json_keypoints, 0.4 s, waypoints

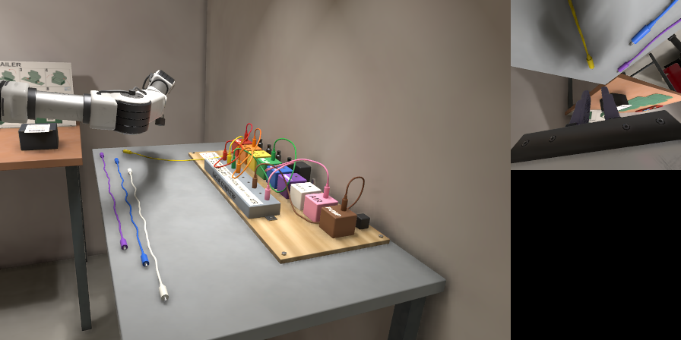R 452 544 91, -58 26 -77, -41 -91 0, 22. Base. Camera 839 -816 443, 4 94 -33, 100 -2 6
{"arm": {"points": [521.2, 512.7, 183.6, 460.3, 563.0, 90.9, 443.2, 525.1, 90.9]}, "base": [0.0, 0.0, 0.000]}

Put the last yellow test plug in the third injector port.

{"arm": {"points": [517.3, 512.3, 108.2, 456.5, 564.1, 16.2, 438.9, 526.5, 16.1]}}
